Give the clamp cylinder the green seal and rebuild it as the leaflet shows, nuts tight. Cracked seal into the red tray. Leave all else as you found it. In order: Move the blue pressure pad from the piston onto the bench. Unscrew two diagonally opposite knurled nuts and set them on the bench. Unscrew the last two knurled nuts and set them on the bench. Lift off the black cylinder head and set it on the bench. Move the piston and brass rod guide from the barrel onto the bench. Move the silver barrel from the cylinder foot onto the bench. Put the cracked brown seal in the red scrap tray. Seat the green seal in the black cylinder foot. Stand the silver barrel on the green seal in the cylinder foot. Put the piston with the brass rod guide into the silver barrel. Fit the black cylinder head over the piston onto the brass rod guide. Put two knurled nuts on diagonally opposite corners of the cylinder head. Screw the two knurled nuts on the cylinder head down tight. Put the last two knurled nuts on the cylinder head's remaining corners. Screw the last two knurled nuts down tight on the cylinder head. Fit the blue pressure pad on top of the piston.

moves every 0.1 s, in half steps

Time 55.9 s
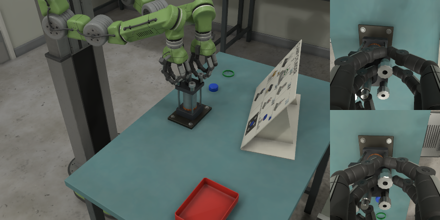C537 R500686541500600500413500549000t518491643i518505642m482519646r482482646e428641565 L526685553500600499587499451000t519509643i518495642m482482646r482519646e481645612

R491498508500564500500t500484504i500520505m500507501r500493501 L507498497502562499500i500480505m500492501r500506501
R486498514500604500500m500507501r500493501 L511498491502604499500t500511502i500485503m500492501r500506501
R487498516500612500500m500504500r500496500 L508496488500612500500m500496500r500504500
R491500518500612500500t500499500m500501500r500499500 L504498486500612500500m500499500r500501500
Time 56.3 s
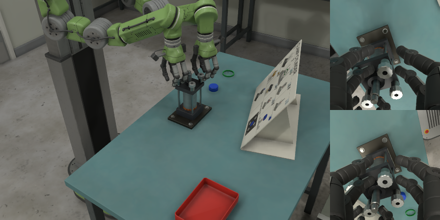C537 R498686543501600500456500590032t518475647i518524646m482526647r482475647e427645566 L528686551500600500544500410033t519524647i518476647m482474647r482525647e482642610

R494498518500612500500m500499500 L502498486500612500500
R499498518500612500500 L497498484500612500500
R502500519501610502500t500503500i500497500m500498500r500503500 L493498485497612500500t500497500i500503500m500503500r500497500
R505500516501610502500t500509500i500492500m500493500r500508500 L490498488497612500500t500491500i500509500m500508500r500492500
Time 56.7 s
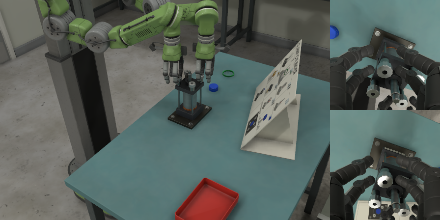C537 R498686547500600500537500593032t518476647i518524647m482525647r482475647e428650568 L528685547500600500463500407033t519524647i518476647m482475647r482525647e482637608

R507498515500604500500i500492500m500491500r500509500 L490498490500602500500t500494500i500506500m500506500r500494500
R503498510500564500500t500506498i500492498m500491498r500509498 L492498493500564500500t500494498i500509497m500510497r500490497
Rt500511495i500483493m500482493r500518493 Lt500488495i500518493m500519493r500481493
Rt500517492i500475488m500472487r500528487 Lt500482492i500526488m500528487r500472487
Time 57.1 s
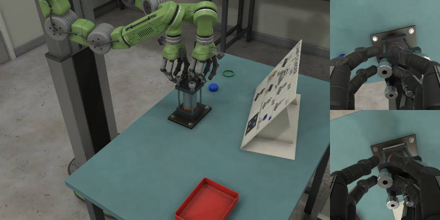C537 R499686549500600500576500565009t518487645i518512644m482519646r482481647e430651568 L527686545500600500424500435009t519513644i518488644m482481646r482519646e482635607

Rt500515493i500479489m500471486r500529486 Lm500529486r500471486
Rt500509496i500487494m500472487 L498498504500498500500i500512494m500528487
Ri500488494
hold
